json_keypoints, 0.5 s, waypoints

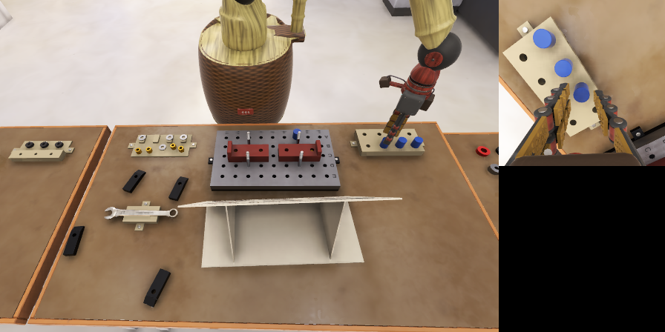R 382 468 81, 0 0 -100, 86 -51 0, 35. Base. Camera 958 61 709, -59 -4 -81, -2 100 -4
{"arm": {"points": [382.6, 468.1, 201.2, 358.6, 482.1, 81.3, 406.1, 454.3, 81.2]}, "base": [0.0, 0.0, 0.000]}

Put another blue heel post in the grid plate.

{"arm": {"points": [381.9, 466.9, 173.5, 358.0, 481.0, 53.6, 405.6, 453.2, 53.5]}}
